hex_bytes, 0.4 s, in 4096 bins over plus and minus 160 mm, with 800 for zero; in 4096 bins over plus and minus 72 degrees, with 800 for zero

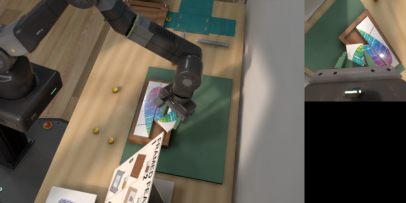R 64 965 717, -19 98 2, -65 -14 75, 50. Base. Camera 1039, 0 77 63, 100 0 0

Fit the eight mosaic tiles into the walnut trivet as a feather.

99E85A8A584C87C4C095A800800800
